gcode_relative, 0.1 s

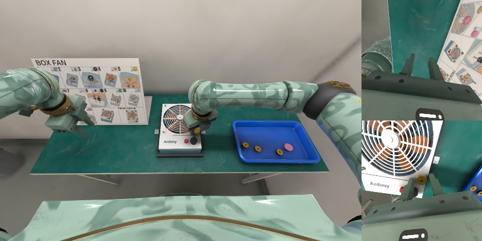R 399 -74 91, 1 0 -100, 40 -92 0, 39. L 389 341 141, -1 0 -100, 100 -7 0, 36. Base. Camera 153 -1 564, 53 -1 -85, -2 -100 0

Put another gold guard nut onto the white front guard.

T1 G91 G1 X-1.8 Y-8.4 Z7.4 A0.0 B0.0 C3.3 S38.8
